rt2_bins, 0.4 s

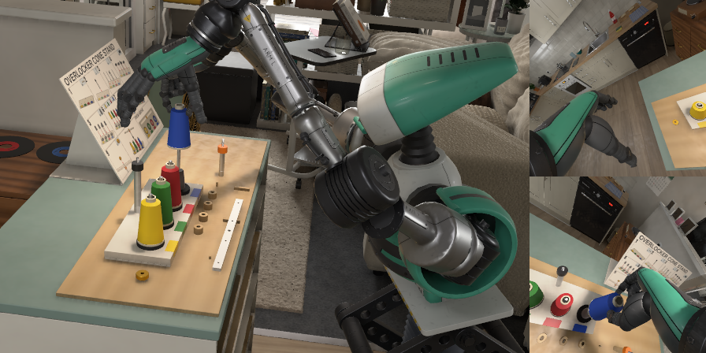R 543 -327 1101, 0 1 -100, 90 -44 0, 20, tips 15 22 124, 15 69 125, 7 45 63, -10 43 56, -22 42 51. L 584 121 1251, 0 0 -100, -100 0 0, 96, tips 15 12 123, 21 -106 124, 4 -106 125, -13 -107 122, -28 -104 102. Base. Camera 602 1126 1627, -17 -89 -43, -99 15 8

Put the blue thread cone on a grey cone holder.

0 128 127 86 128 128 128 243 128 128 128 128 128 128 128 128 128 128 128 128 128 128 128 128 128 128 128 128 128 0 128 128 128 128 128 128 128 128 128 128 128 128 128 128 128 128 128 128
